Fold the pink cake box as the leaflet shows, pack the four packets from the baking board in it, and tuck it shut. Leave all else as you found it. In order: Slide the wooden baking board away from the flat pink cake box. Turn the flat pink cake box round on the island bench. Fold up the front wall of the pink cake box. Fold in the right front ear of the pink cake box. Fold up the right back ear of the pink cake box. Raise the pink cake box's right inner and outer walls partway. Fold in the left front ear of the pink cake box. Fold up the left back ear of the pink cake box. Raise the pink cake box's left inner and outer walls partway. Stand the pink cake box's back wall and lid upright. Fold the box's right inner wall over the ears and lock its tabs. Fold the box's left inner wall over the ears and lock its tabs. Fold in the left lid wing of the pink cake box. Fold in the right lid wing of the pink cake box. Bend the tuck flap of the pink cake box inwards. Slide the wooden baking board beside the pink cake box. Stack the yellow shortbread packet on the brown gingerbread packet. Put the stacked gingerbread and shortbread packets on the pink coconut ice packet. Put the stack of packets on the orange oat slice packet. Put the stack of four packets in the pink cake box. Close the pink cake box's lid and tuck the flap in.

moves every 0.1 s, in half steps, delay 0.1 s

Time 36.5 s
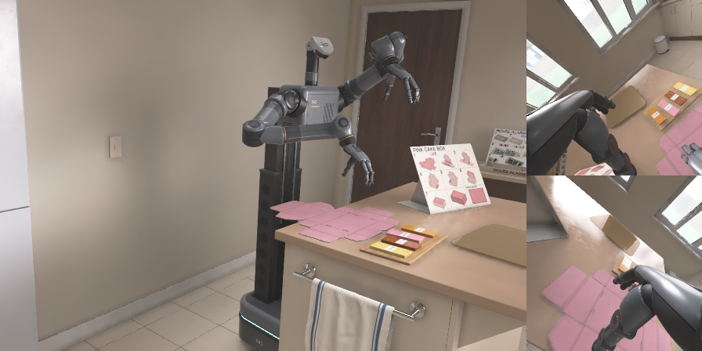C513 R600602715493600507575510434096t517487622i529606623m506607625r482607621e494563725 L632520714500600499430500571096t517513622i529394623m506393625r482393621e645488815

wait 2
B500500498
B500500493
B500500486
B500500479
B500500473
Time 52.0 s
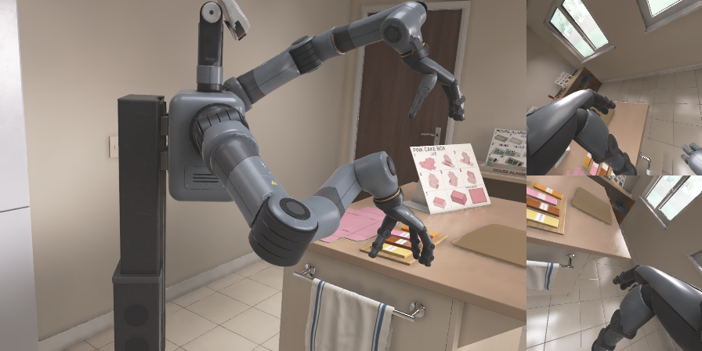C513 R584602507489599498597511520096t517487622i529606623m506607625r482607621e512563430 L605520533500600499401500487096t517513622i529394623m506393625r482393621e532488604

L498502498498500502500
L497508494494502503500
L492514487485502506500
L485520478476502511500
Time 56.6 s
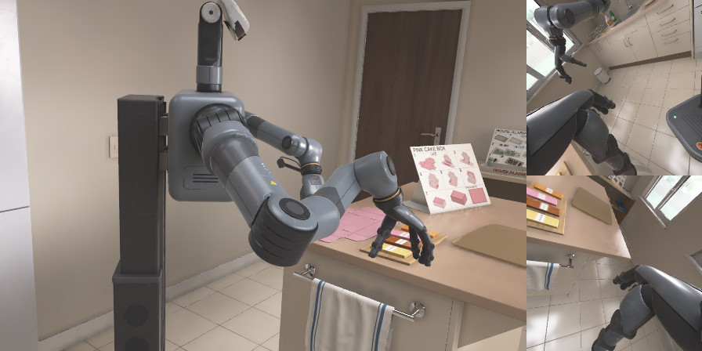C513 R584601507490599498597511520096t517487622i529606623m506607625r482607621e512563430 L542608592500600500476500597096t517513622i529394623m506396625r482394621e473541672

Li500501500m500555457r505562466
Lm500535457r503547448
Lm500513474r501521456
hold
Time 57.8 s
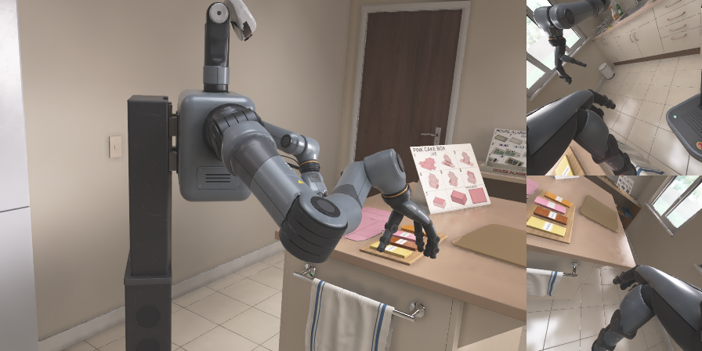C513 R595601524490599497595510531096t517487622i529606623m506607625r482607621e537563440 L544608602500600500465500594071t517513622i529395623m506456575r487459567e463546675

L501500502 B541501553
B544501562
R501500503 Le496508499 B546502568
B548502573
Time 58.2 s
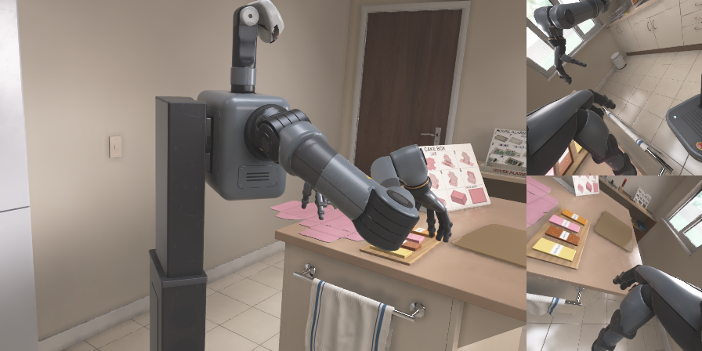C513 R612601550490599496588511545096t517487622i529606623m506607625r482607621e564563456 L549608619500600500450500587071t517513622i529395623m506456575r487459567e458546677

B548502573
R498500503 L498500503 B546502571
B544502568
B540501563
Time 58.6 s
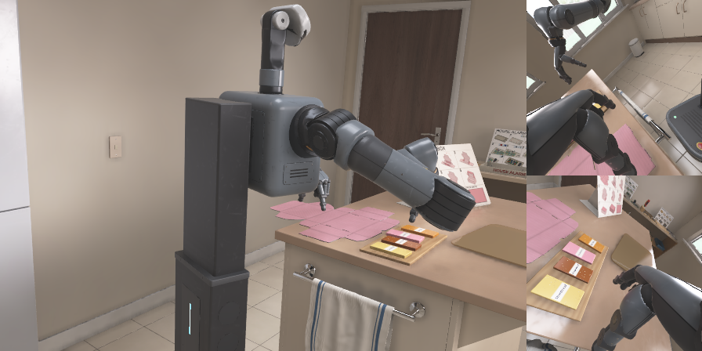C513 R628602596492599493574511566096t517487622i529606623m506607625r482607621e609563497 L549608647500600500430500571071t517513622i529395623m506456575r487459567e445547679

B535501556
B530501548
B524500538
R499498496 B516500526
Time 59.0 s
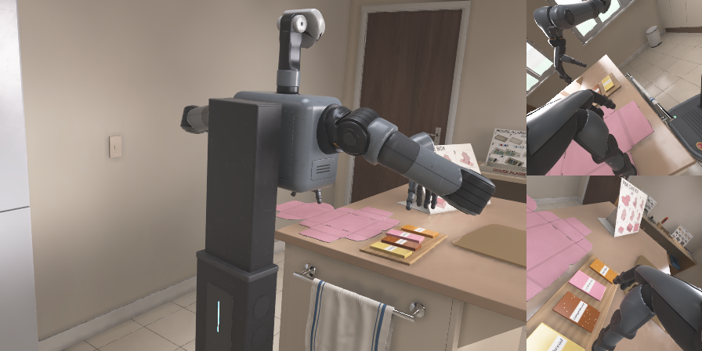C513 R632602627493599492562511578096t517487622i529606623m506607625r482607621e628563523 L545608664500600500419500559071t517513622i529395623m506456575r487459567e439547679

Le503492503 B509500515
R498496491 L500498494e512454516
R499496493 L500498494
hold
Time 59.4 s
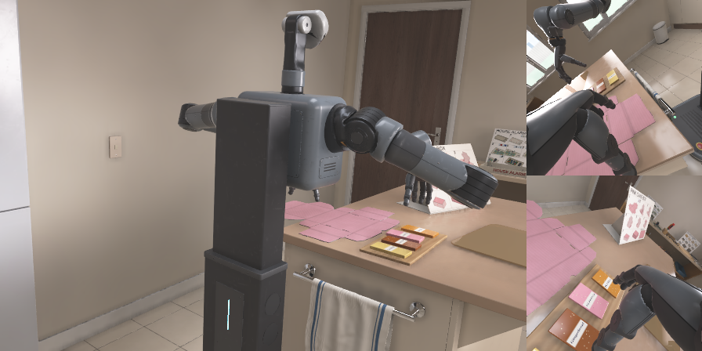C513 R632601633493599491560511579096t517487622i529606623m506607625r482607621e630563527 L545608668500600500417500556071t517513622i529395623m506456575r487459567e439541681

hold
hold
hold
hold
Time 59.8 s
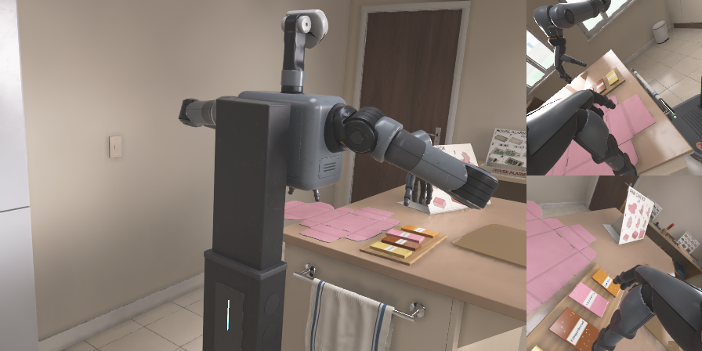C513 R632601633493599492560511580096t517487622i529606623m506607625r482607621e630563527 L544608667500600500417500556071t517513622i529395623m506456575r487459567e439541681

hold
hold
hold
R520512533498500504500
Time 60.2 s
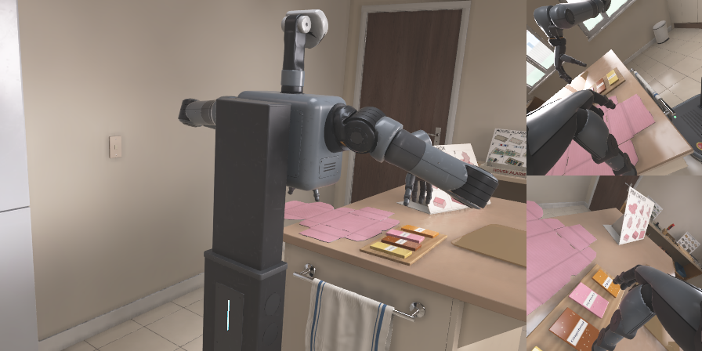C513 R632601633493599492559511580096t517487622i529606623m506607625r482607621e630563527 L544608667500600500417500556071t517513622i529395623m506456575r487459567e439541681

R541524565495502510500
R548528580494502511500
R547530578495502510500
R543532574497502508500
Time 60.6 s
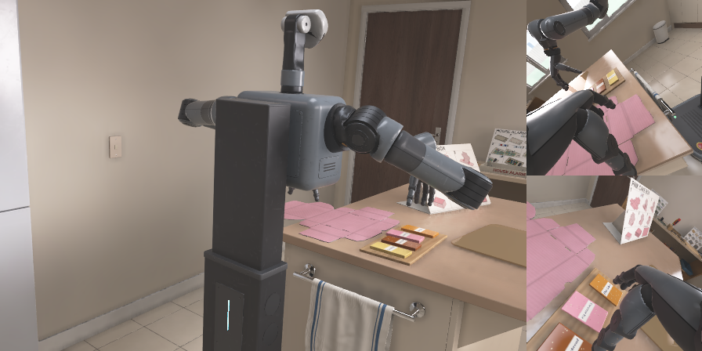C513 R640606646487598488559518579096t517487622i529606623m506607625r482607621e633567544 L544608667500600500417500556071t517513622i529395623m506456575r487459567e439541681

R541536568497502508500
R536546559498502507500
R529556546498502504500
R518562527
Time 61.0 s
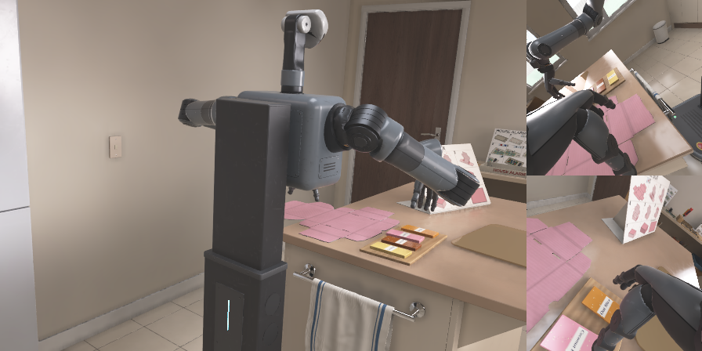C513 R648615660480597485559524577096t517487622i529606623m506607625r482607621e631570559 L544608667500600500417500556071t517513622i529395623m506456575r487459567e439541681

R507564508
R500558497
R499546498
R499526498
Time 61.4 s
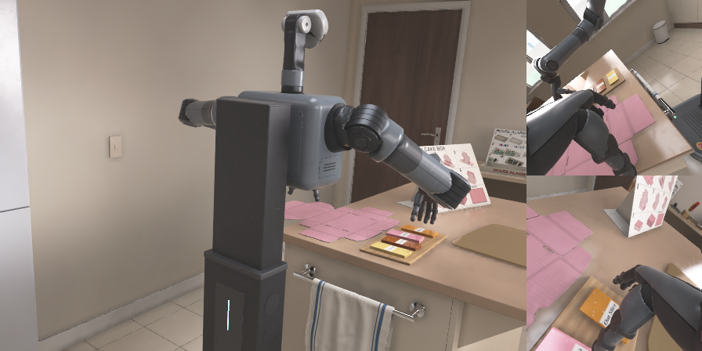C513 R650628662480597485559524577096t517487622i529606623m506607625r482607621e629574561 L544608667500600500417500556071t517513622i529395623m506456575r487459567e439541681

R500510500
R500500500501500502500
R500500500
hold
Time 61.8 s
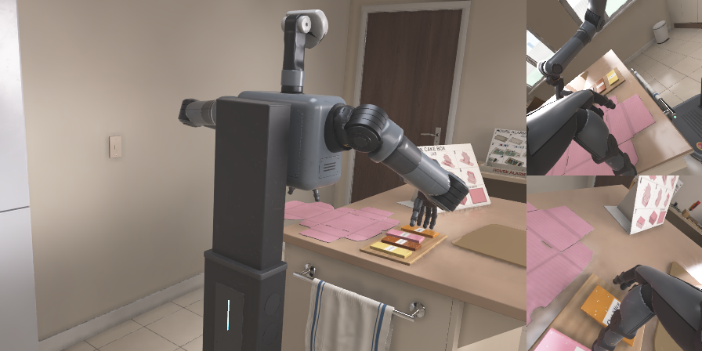C513 R649630662480597485559524577096t517487622i529606623m506607625r482607621e628574560 L544608667500600500417500556071t517513622i529395623m506456575r487459567e439541681

hold
R500506500
R499512498
R499514498
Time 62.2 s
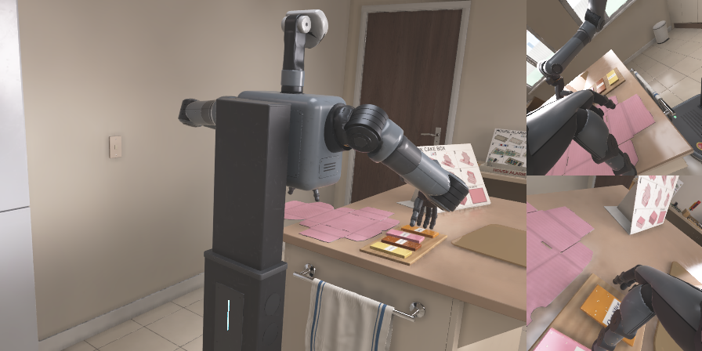C513 R649631662479597485559524577096t517487622i529606623m506607625r482607621e628575560 L544608667500600500417500556071t517513622i529395623m506456575r487459567e439541681

R499512498
R499512498
R499510498
hold
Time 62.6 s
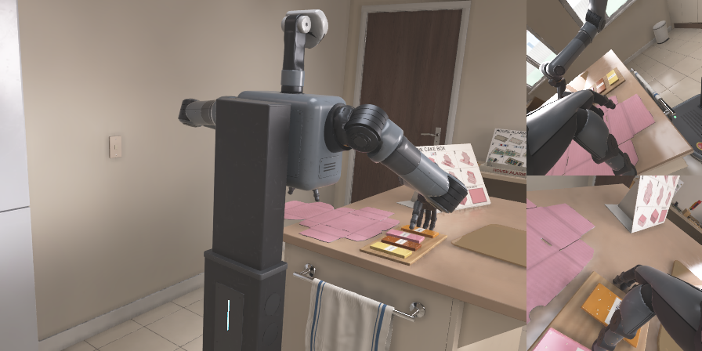C513 R649633662480597486559523577096t517487622i529606623m506607624r482607621e628576560 L544608667500600500417500556071t517513622i529395623m506456575r487459567e439541681

hold
hold
R497508497
R495508494
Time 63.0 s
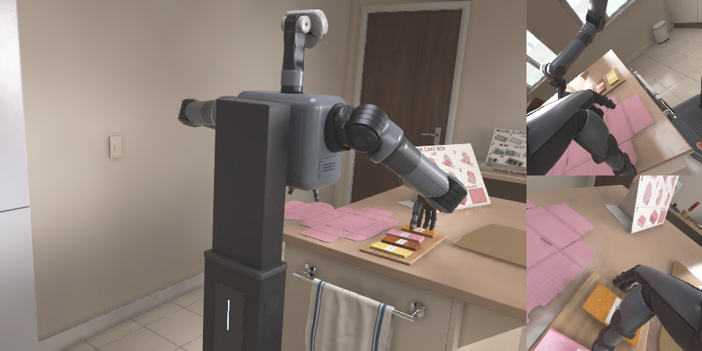C513 R649633662480597486559523577096t517487622i529606623m506606624r482607621e628576560 L544608667500600500417500556071t517513622i529395623m506456575r487459567e439541681

R494506490m500501501
R490506485m500500501
R484504479m500498501
R478504472m500496501
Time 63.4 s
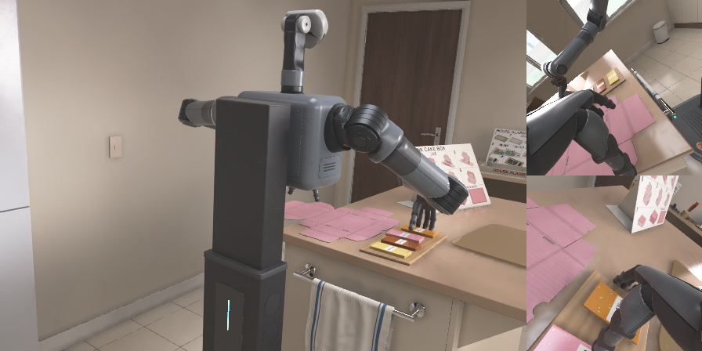C513 R648633660481597487559522577096t517487622i529607623m506611624r482607621e628576558 L544608667500600500417500556071t517513622i529395623m506456575r487459567e439541681

R474502467m500496501
R472500461i500498501m500496501
R469500458m500496501
R469498458
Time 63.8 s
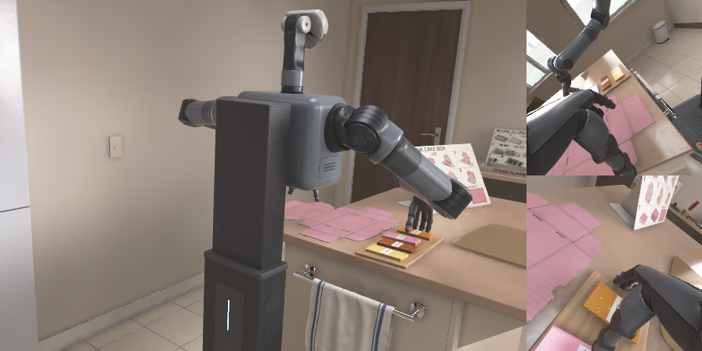C513 R642633652480597486559523577096t517487622i529607623m506608625r482607621e627577549 L544608667500600500417500556071t517513622i529395623m506456575r487459567e439541681

R469498461m500497500
R473500465
R476502473
R482504479
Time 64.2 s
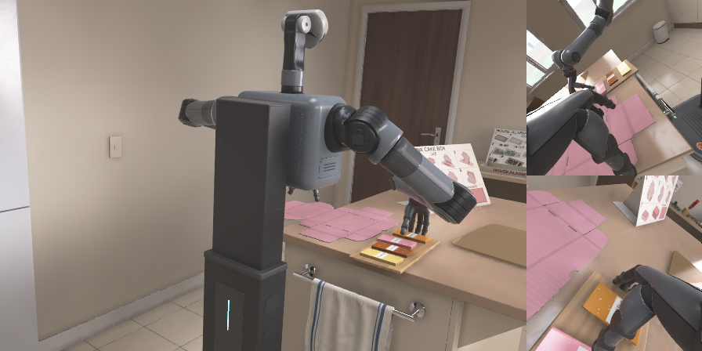C513 R636633644480597486559524577096t517487622i529606624m506606625r482607621e626577541 L544608667500600500417500556071t517513622i529395623m506456575r487459567e439541681

R487504485i500501500m500499500
R494504490
R496506493
hold
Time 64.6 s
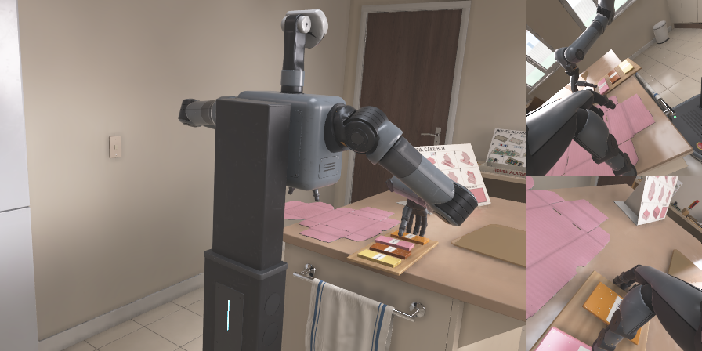C513 R634633642480597486559523577096t517487622i529606623m506607624r482607621e625577539 L544608667500600500417500556071t517513622i529395623m506456575r487459567e439541681

R497504497
hold
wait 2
R494482500499500498500
R487464498499502496500m500497501
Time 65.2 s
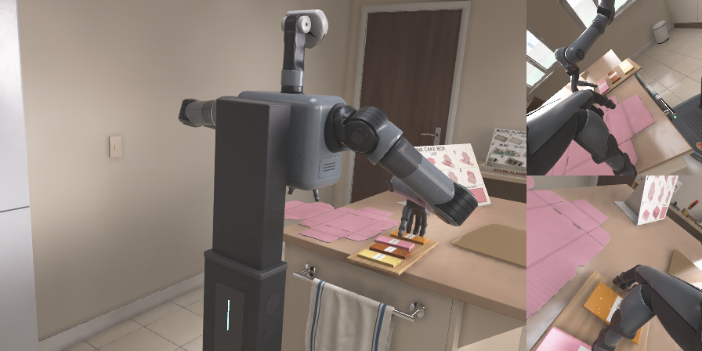C513 R634633642480597486559523577096t517487622i529606623m506607624r482607621e625577539 L544608667500600500417500556071t517513622i529395623m506456575r487459567e439541681

R475456495502502493500m500499501
R460462490502502487500i500501500m500501500
R446470483503502485500
R436480479501504483500
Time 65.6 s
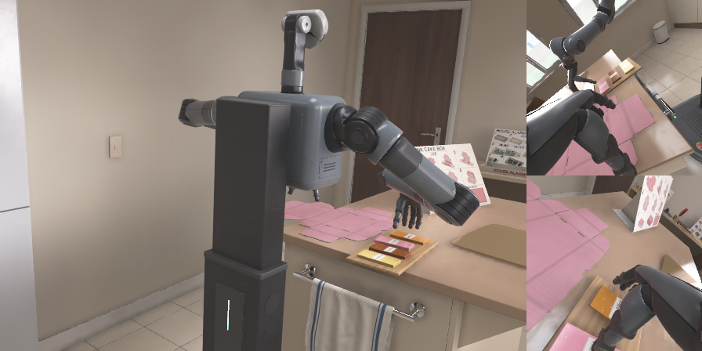C513 R625624640489599488562516577096t517487622i529606624m506606625r482607621e625577536 L544608667500600500417500556071t517513622i529395623m506456575r487459567e439541681

R430492474500506482500m500501500
R427500474501504480500
R427510474501504480500
R428516475503504482500
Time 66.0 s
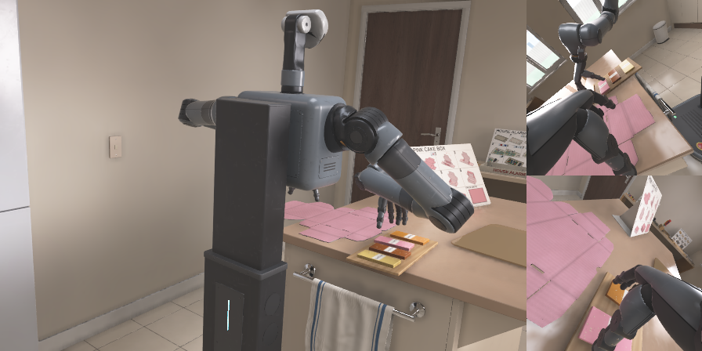C513 R612623635502599489566507575096t517487622i529606623m506607625r482607621e622581535 L544608667500600500417500556071t517513622i529395623m506456575r487459567e439541681

R432518477501504483500e477526507
R442518482501504486500e481522511
R465512490501502492500
hold
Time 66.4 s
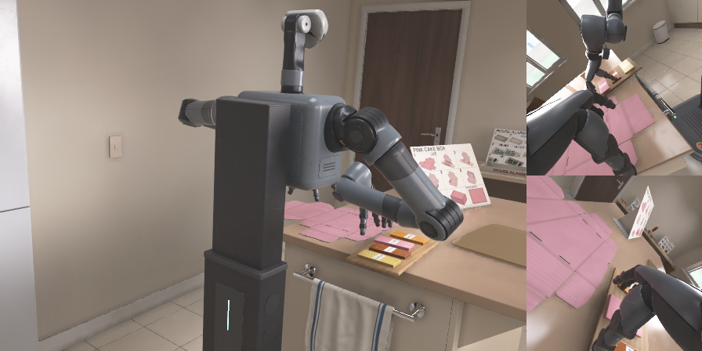C513 R599627631514599491569496572096t517487622i529606623m506607625r482607621e616587536 L544608667500600500417500556071t517513622i529395623m506456575r487459567e439541681

R500502497
R502500499500500500500
hold
hold
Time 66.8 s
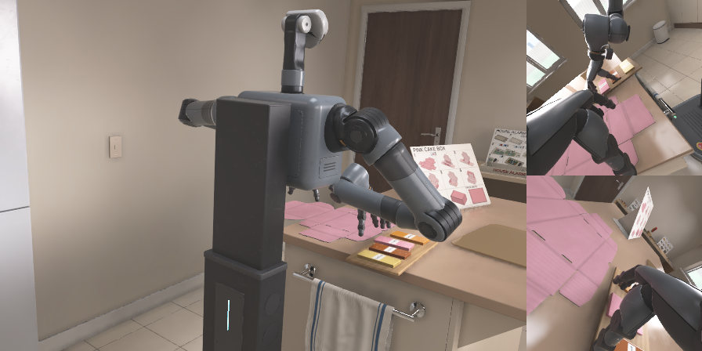C513 R599627631515599491569496572096t517487622i529606623m506607625r482607621e616587536 L544608667500600500417500556071t517513622i529395623m506456575r487459567e439541681

hold
Rm500493500r500498500
Rm500470495r502480501
Ri500499500m500447476r504449488
Rm500449460r505438459
Rm500469458r503457450
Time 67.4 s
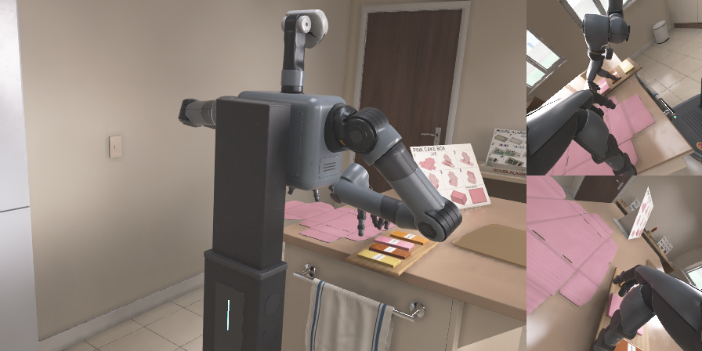C513 R599627631514599491569497572081t517487622i529605624m506563611r485568616e616587536 L544608667500600500417500556071t517513622i529395623m506456575r487459567e439541681

hold
hold
Rm500500496r500499494
R500504500m500500498r500501495
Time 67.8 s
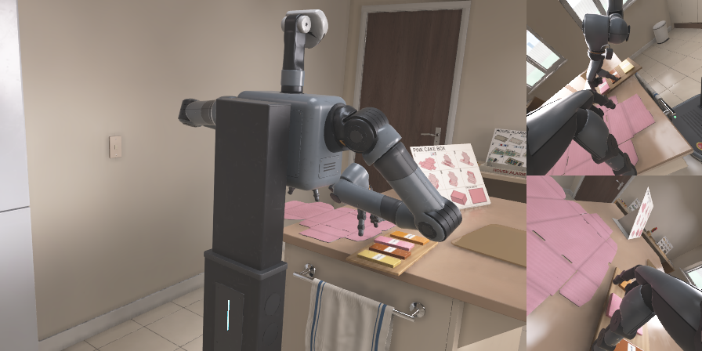C513 R599627631515599491569497572071t517487622i529605623m506544577r487539572e616587536 L544608667500600500417500556071t517513622i529395623m506456575r487459567e439541681

R498518501
R497532503
R497536503500498500500
R497532503
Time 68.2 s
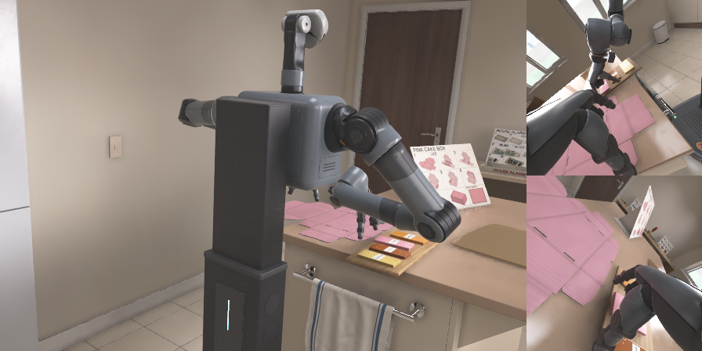C513 R598631631515598491569497572071t517487622i529605623m506544575r487540567e615588536 L544608667500600500417500556071t517513622i529395623m506456575r487459567e439541681

R498520501
hold
hold
hold
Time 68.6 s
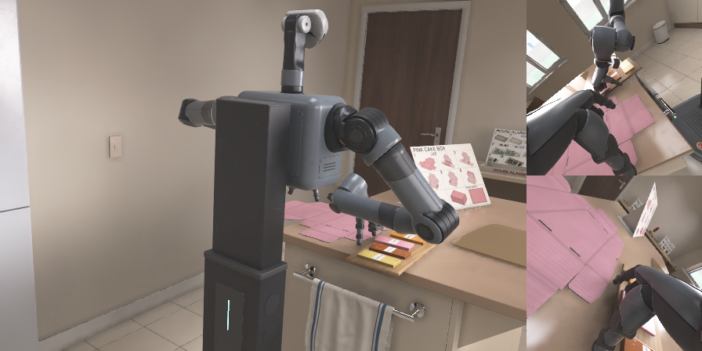C513 R598635631515599491568497573071t517487622i529605623m506544575r487540567e614588536 L544608667500600500417500556071t517513622i529395623m506456575r487459567e439541681

R500502500
R502508499
R502512499
R500514500
R500512500
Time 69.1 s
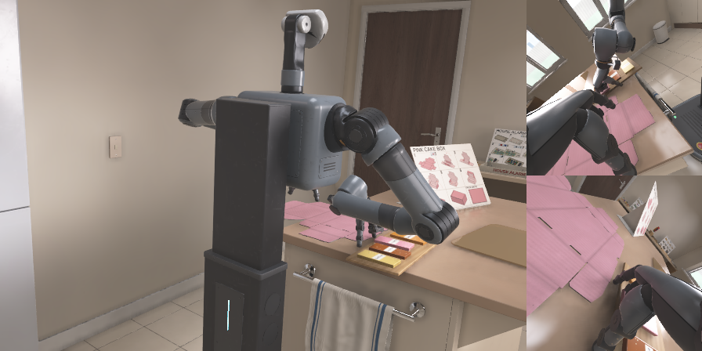C513 R598637631515599491568497573071t517487622i529605623m506544575r487540567e614589535 L544608667500600500417500556071t517513622i529395623m506456575r487459567e439541681

R500508500
hold
R502506499
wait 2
Rt502502501
R503504495
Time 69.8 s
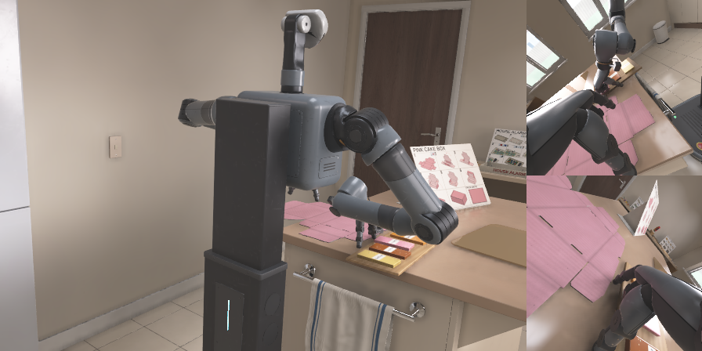C513 R598638631514599491568497573072t516486621i529605623m506544575r487540567e613589536 L544608667500600500417500556071t517513622i529395623m506456575r487459567e439541681

R506504492
R509504489i500499500
R512504487i500498500
R518502481i500498501
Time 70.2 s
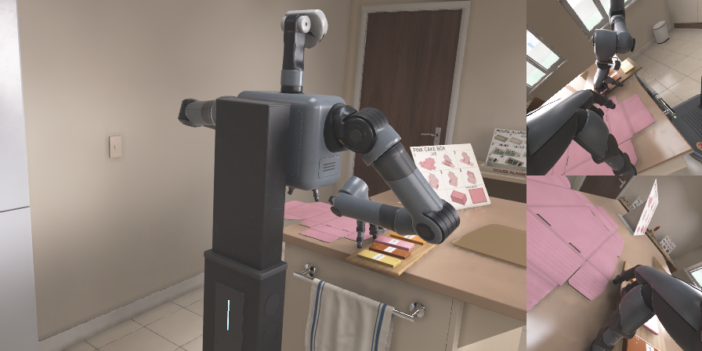C513 R599638630514599491568497573071t519487622i529605623m506544575r487540567e614588534 L544608667500600500417500556071t517513622i529395623m506456575r487459567e439541681

R524502476t498502501i500500501
R532502470i500501500
R538500464t497502501i500501500
R544500459
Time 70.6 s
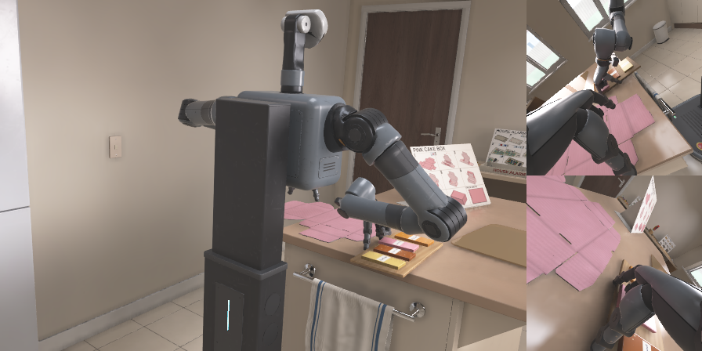C513 R606637624514599491568497573070t519488622i529605624m506544575r487540567e616583526 L544608667500600500417500556071t517513622i529395623m506456575r487459567e439541681

R549498455t497501500
R550496454t497500500
R550496454
R550498454t498499500
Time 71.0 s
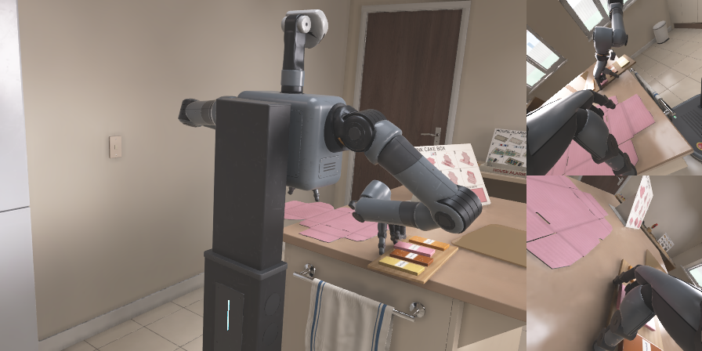C513 R616637614514599491568497573070t516488622i529605624m506544575r487540567e619572515 L544608667500600500417500556071t517513622i529395623m506456575r487459567e439541681

R550500454
R549502455
R547502457
R542504460t500499500
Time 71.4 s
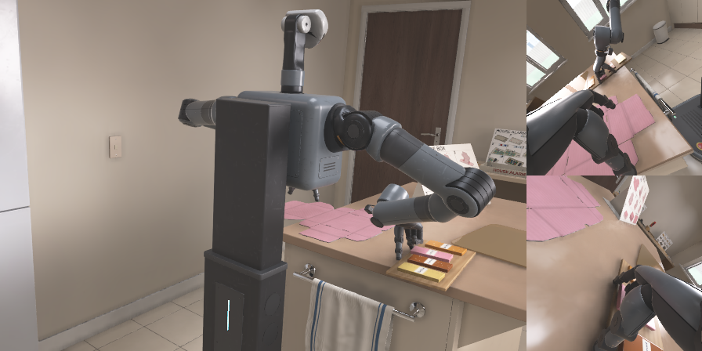C513 R625637606514599491568497573070t516488622i529605624m506544575r487540567e620562509 L544608667500600500417500556071t517513622i529395623m506456575r487459567e439541681

R536504466
R530500471
R526500478
R520500483t501500500
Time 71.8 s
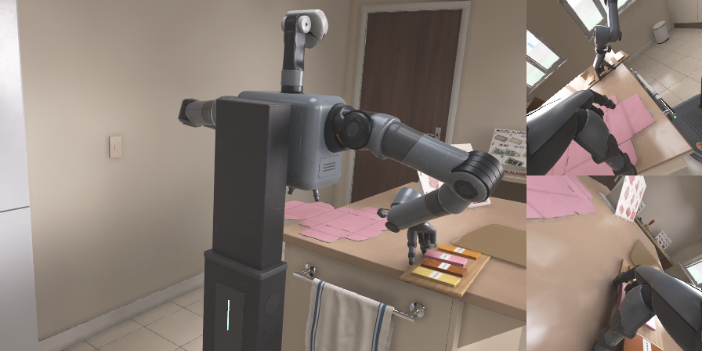C513 R634637598515599491568497573071t516487622i529605624m506544575r487540567e620551504 L544608667500600500417500556071t517513622i529395623m506456575r487459567e439541681

R515500487
R508504491
R505504493
hold
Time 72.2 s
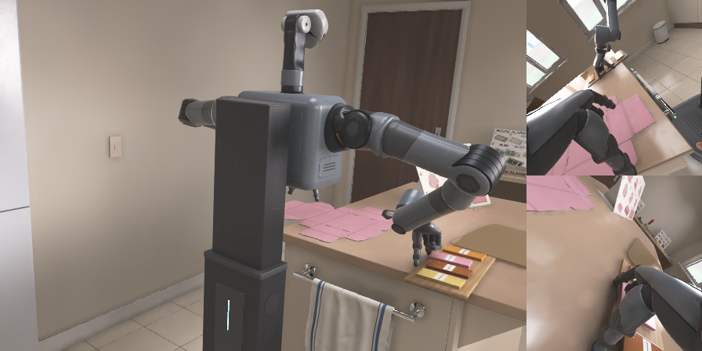C513 R635637597515599491568496573071t518487622i529606624m506544575r487540567e620548503 L544608667500600500417500556071t517513622i529395623m506456575r487459567e439541681

Rt499500500
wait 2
R498488507t499505501i500497501 L502506499t500497501i499508502
R495472515t499505502i499495502 L502510499t500495501i499510501
R494466527500498500500t500507501 L501512502i499508501
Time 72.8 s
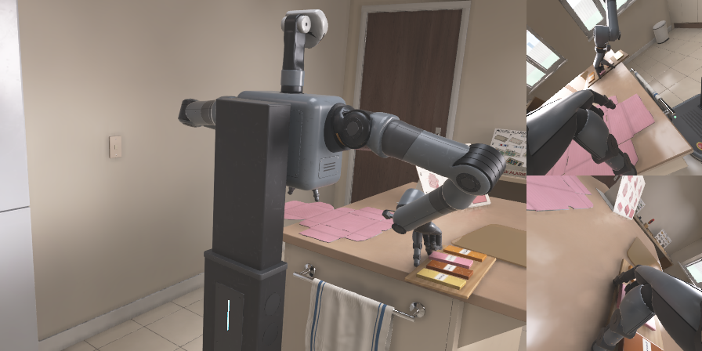C513 R635636597515599491568497573069t517489622i529604624m506544575r487540567e621547503 L544609667500600500417500556067t517512622i529399625m506456575r487459567e439542681

R493466532501498502500t500506501i500495500 L501514502500498500500t500497501i500505500
R496466538501498502500i500496500 L500514500t500493500i500505500
R499468541501496502500i500498499 L500512500i500505500
R500470545i500501498 L503512500t500495500i500505497
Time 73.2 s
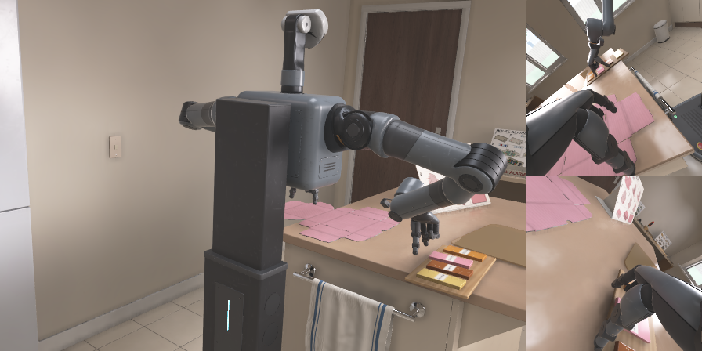C513 R635629603514599492567497574058t517495623i528595627m506544575r487540567e623548506 L545611667500600500417500555058t517507624i528407625m506456575r487459567e439544681

R502470548500496503500 L502514499t500495500i500505494
R503472556500496503500t500495499 L500514500t500494497i500505493
R504474560501496502500i500498499 L501512502500498500500i500504493
R504478565503496503500i500495500 L501512502t500494493i500505493
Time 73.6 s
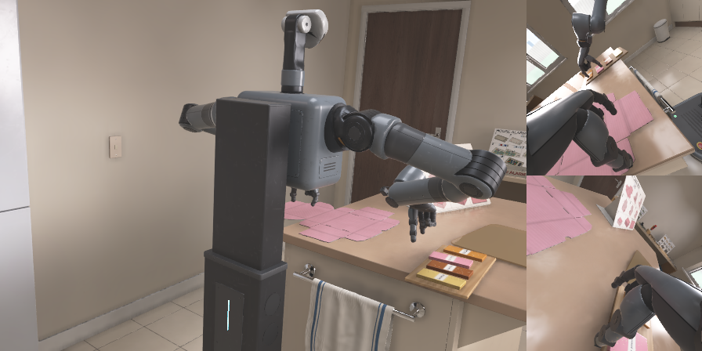C513 R635623614512599492565498576058t517495624i528596625m506544575r487540567e626553512 L545614667500600500417500555046t517498623i527415619m506456575r487459567e439546681

R505482570503496503500i499494499 L500514500t500495493i500505493
R505486573501494502500i500494497e518532561 L502514499t500495493i500505494
R505488573501494502500i500494494 L503512500t500495493i500505496
R505490575503496503500i500495493 L501512502t500495494i500504499
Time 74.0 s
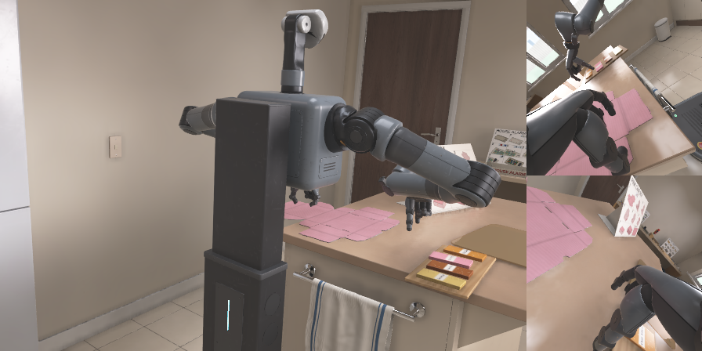C513 R636619629511599494563498578058t517491623i527589624m506544575r487540567e630561524 L545617667500600500416500554035t518490615i527421610m506456575r487459567e440548681

R503494577503496503500i500496493 L500512500t500495495i500505500
R504496578503494503500i500496493 L500514500500498500500t500496497i500505500
R504498578503494503500i500496493 L500514500t500496499i500505500
R504498578503496503500i500496495 L503512500t500495499i500505500
